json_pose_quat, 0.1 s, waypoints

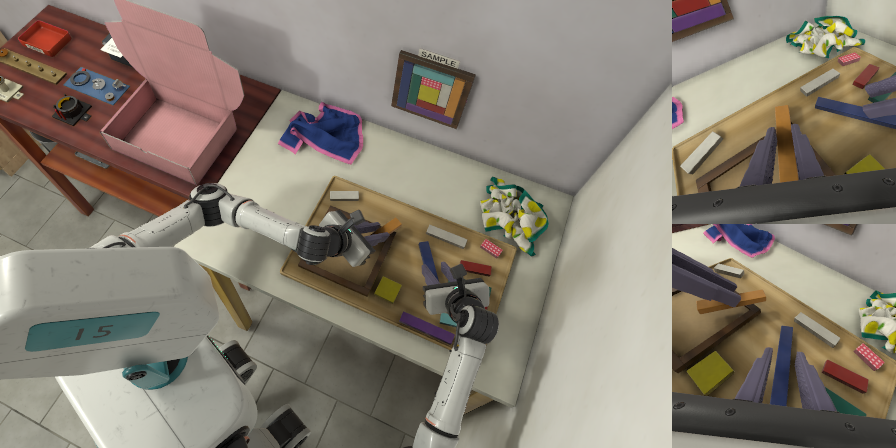R 637 -154 60, 40 60 -69, 83 -56 0, 36. L 606 5 67, 74 -7 -67, -9 -100 0, 24. Base. Camera 162 -316 1131, 32 34 -89, 74 -68 0
{"right": {"position": [0.637, -0.154, 0.060], "rotation": [0.187, -0.812, -0.433, -0.345], "gripper": 0.036}, "left": {"position": [0.606, 0.005, 0.067], "rotation": [0.018, 0.914, -0.043, 0.403], "gripper": 0.024}, "base": [0.000, 0.000, 0.000]}

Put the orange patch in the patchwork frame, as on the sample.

{"right": {"position": [0.637, -0.154, 0.061], "rotation": [0.184, -0.811, -0.435, -0.346]}, "left": {"position": [0.593, -0.001, 0.065], "rotation": [-0.014, 0.916, 0.029, 0.400], "gripper": 0.018}}
